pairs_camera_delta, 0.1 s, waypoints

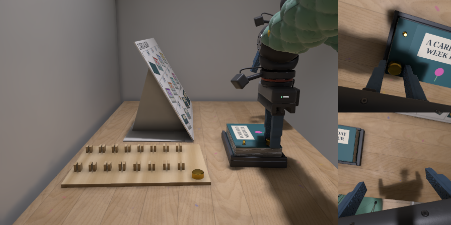R 287 -115 900, -33 90 30, -28 -39 87, 110. L 227 58 665, 2 96 26, 3 -26 96, 33. Base. Camera 1092, -1 -96 -26

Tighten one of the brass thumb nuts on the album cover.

R: position x=+0 y=+0 z=+0 | L: position x=+0 y=+0 z=+0 rotation rx=-0.9 ry=-49.5 rz=-13.2 | base forward=+0 left=+0 turn_left=+0.0
